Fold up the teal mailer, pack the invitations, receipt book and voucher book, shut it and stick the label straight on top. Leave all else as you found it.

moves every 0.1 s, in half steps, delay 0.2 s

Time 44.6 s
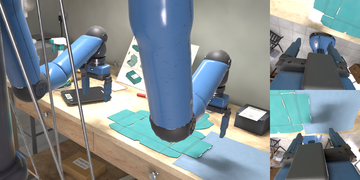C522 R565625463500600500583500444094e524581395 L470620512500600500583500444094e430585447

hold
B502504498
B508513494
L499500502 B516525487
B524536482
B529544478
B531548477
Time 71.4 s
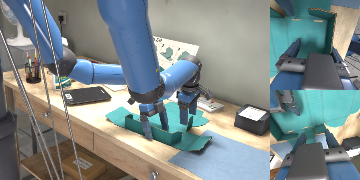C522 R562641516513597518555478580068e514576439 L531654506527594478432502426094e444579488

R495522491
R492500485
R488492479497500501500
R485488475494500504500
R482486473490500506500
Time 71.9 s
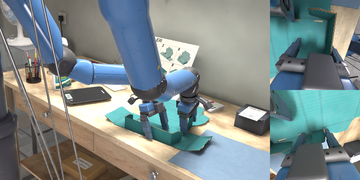C522 R562649516514597521555475579070e512577437 L531654506527594478432502426094e444579488

R478488467486500511500
R475490464481500513500
R474492461476500517500
R472496458475502519492
R471504455482502514500
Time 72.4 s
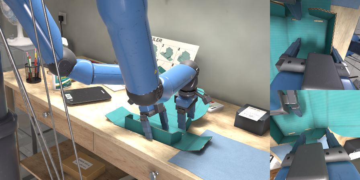C522 R557642510509599513556484581070e511578435 L531654506527594478432502426094e444579488

R472514456
R479520465493500505500
R485522480494500504481
R494522490
R499522497
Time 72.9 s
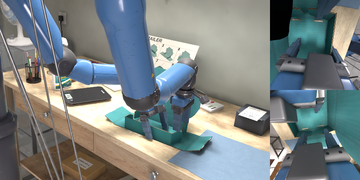C522 R551642500503600504557495582056e508581430 L531654506527594478432502426094e445579488

R500522500
hold
hold
R500522500499500502496 L487498485496486505460
R499522502 L475472474496472505460
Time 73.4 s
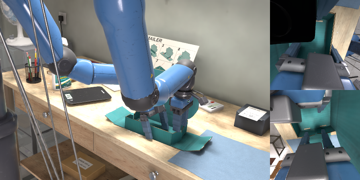C522 R550643500502600502557497582044e508580431 L531654506527594478432502426094e445579488

R498522504 L471430486497478501460
R496524503 L469408509499488502500
L459432534497472501460
R497522505 L451466552496448500460
L443484559496436500460
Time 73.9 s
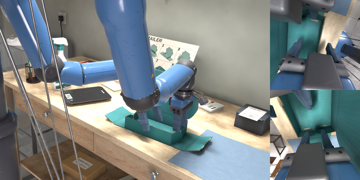C522 R550643499502600501557498582042e508580431 L523638504530594482446501416070e432584483

L440486560495434502460
L440490560490436502466
R498522504504502502500 L440496564488436503500
L443504568482438505500
L442510570478438505500
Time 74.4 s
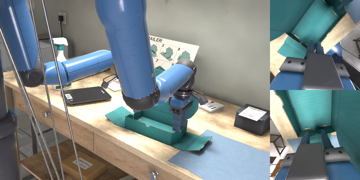C522 R550643500502600501557498582042e508580432 L507634519536593496503494400000e418587479

L442512570475440506500
L442514570475440506500
L444522571475440506500
L448536572476444504500
L461562563479458501500
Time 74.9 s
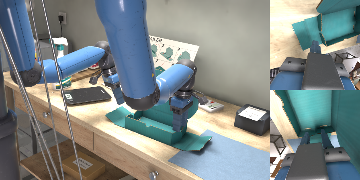C522 R550643500502600500557499582042e508580432 L490636537534594496558476422000e417586482

L476584550486472498500
L493568528492486498500
L509536504498496499500
L520506490499500497500
L528490483496500494520
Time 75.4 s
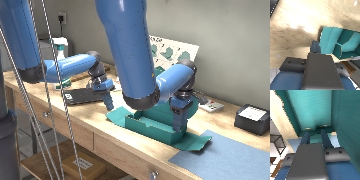C522 R550643500502600500557499582042e508580432 L483651550536593492577465447000e419585488

L534480481494500490500
L540480477491502487500
L527490484493502492500
hold
L506502501
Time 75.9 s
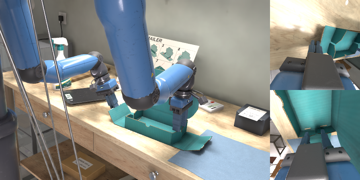C522 R550643500502600501557498582042e508580432 L489647545543589488574457448019e419586487

hold
hold
hold
L516494494495500493521
L527486486491500487531
L530484483491500487500
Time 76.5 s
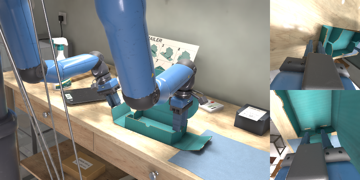C522 R550643500502600501557498582042e508580432 L490647544544589487574456449019e419586487

L533488482491500487500
L541492480494496484500
L548494479497494483500
L553492477502492486500
L558494477509490491500
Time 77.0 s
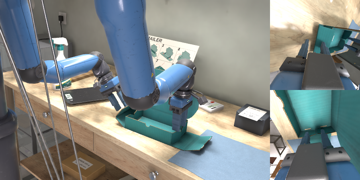C522 R550643500502600501557498582041e508580432 L498643539556581482567443453050e419586485

L554502479517490497500
L546506487522490504496
L539508492525488508500
L534510494529488509487
L524516501532490513500
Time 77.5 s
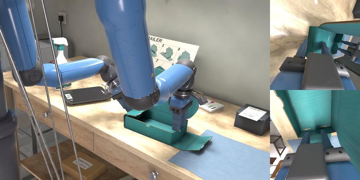C522 R550643500502600501557498582041e508580432 L511642533560580497569446452050e418587480

L514522509534492516500
L511524510535494519500
L511526510537494520490
L512524512538496523500
L514522509537500524492
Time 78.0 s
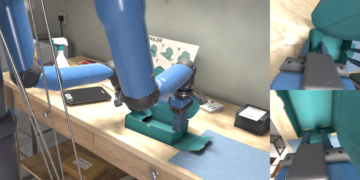C522 R550643500502600501557498582040e508580432 L514645534547584529580475445034e419587478

L507522512535500528500
L501520512531500528490
L499516511518500518490
L498514508507500508490
L495514511501498503490
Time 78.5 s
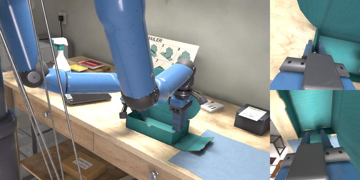C522 R550643501502600501557498582040e508580432 L514648537528578556581512443022e425586478

L492514512501496503490
L489514513
L489514513
hold
hold
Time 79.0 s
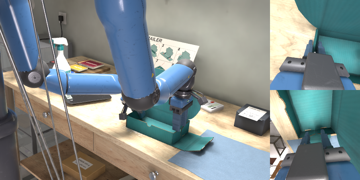C522 R550643500502600502557498582040e508580431 L514648537529578556581511442019e424586478

hold
hold
L490512511502498505490
hold
hold
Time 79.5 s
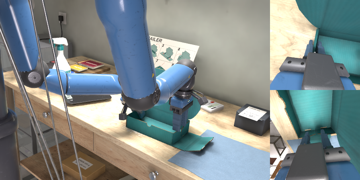C522 R550643500501600502557498582040e508580432 L514649537529578556581512442017e424586478

hold
hold
L490510511504496506504
hold
hold
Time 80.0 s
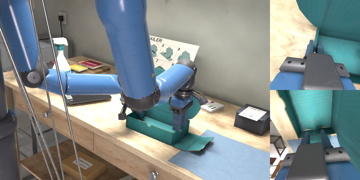C522 R550643500502600502557498582040e508580432 L514649537530578555580511442015e423586478

hold
hold
hold
hold
hold
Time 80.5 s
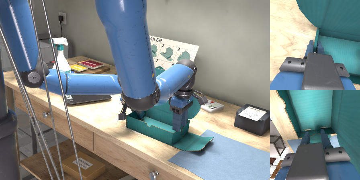C522 R550643500501600502557498582040e508580432 L513649537529578556581511442015e423586478

hold
hold
hold
L497508507502502505511
L501508503502506505500
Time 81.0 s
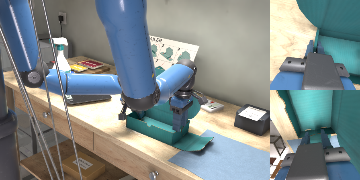C522 R550643500501600502557498582040e508580432 L513649537529578556581511442015e423586478

L501508503
L502508505
L508508515
L517502524
L513502519
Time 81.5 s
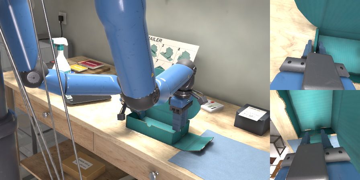C522 R550643501502600501557498582040e508580432 L514650537530578555579513440026e424586478

hold
hold
L500502504502500501483
hold
L503504504
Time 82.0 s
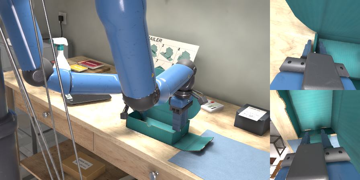C522 R550643501502600502557498582040e508580432 L516650540529578556579514440027e427585479

hold
hold
hold
L500504504
hold
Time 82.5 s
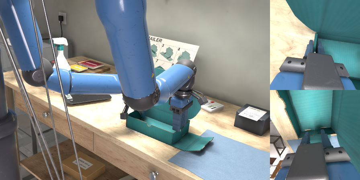C522 R550643501502600502557498582040e508580431 L516650540530578555579513439016e426585479

L500504504503498504504
hold
hold
hold
hold
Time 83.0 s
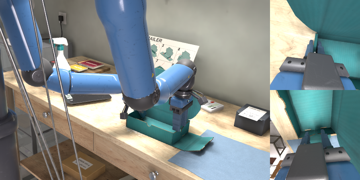C522 R550643501502600502557498582040e508580432 L516650540530578555579512439016e426585479

hold
hold
hold
L500506504512500494500
L500508504525502485500
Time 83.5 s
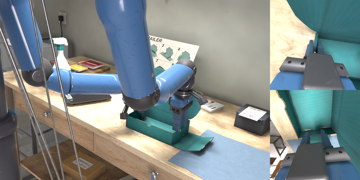C522 R550643501502600502557498582040e508580432 L516650540530578555579513440015e426585479

L500510504527504484500
L498516504524502487500
L496520505518502491500
L494526504514500494500
L492528503513500495500
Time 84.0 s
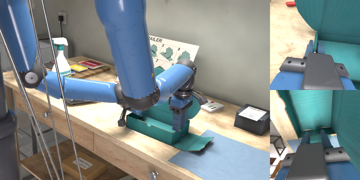C522 R550643501502600502557497582040e508580432 L516650541541563566579513439016e422586477

L492528503511500496500
hold
hold
L492518503500498504490
L492510503493496510500
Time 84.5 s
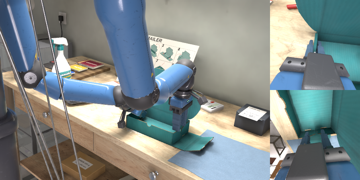C522 R550643501502600502557497582040e508580432 L516649541542561567579513439016e422586477

L495506502496498509500
L496506503499500506504
L496510503507500499500
L496516505515500496504
L493524505516500494500
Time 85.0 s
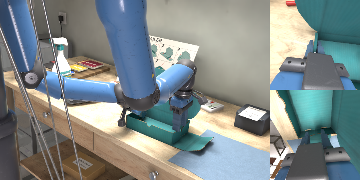C522 R550643501502600502557498582040e508580431 L516650540540565564579512439015e421586477

L490530506516500494500
L488532506
hold
hold
hold
